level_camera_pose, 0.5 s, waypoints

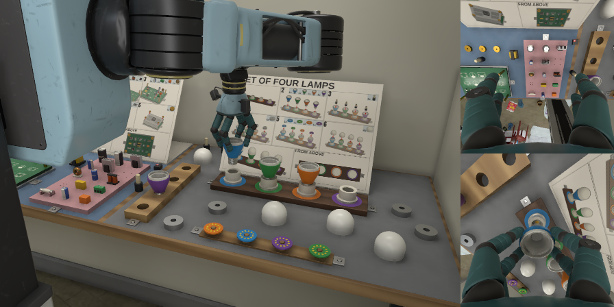R 12 342 922, 0 100 0, 76 0 65, 38, tips 19 -27 130, 19 27 130, -19 27 131, -19 -28 131. L -374 221 1000, 0 100 0, 94 0 -33, 112, tips 19 66 131, 19 -66 131, -19 -66 131, -19 66 131. Base. Camera 469, 0 38 93, 100 -1 0
R503585480500600500576500565038t500500500i500500500m500500500r500500500 L406555500500600500594500467112t500500500i500500500m500500500r500500500 B500500500

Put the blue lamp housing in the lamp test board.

R503593480500600500583500556023t500511497i500481494m500481494r500520494 L407555500
